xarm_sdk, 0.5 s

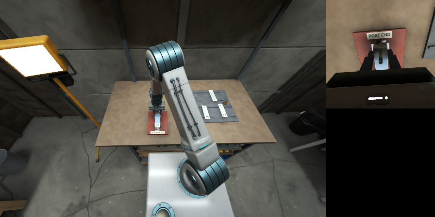R 488 177 62, 2 0 -100, 0 -100 0, 35. Base. Camera -3 149 795, 59 -2 -81, -3 -100 0
arm.set_servo_cartesian([488.1, 177.1, 61.9, 179.8, -1.3, 0.1])
arm.set_gripper_position(271)
base.move(0.0, 0.0, 0.0)

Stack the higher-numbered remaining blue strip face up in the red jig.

arm.set_servo_cartesian([488.7, 177.3, 62.6, 179.9, -1.3, 0.1])
arm.set_gripper_position(387)
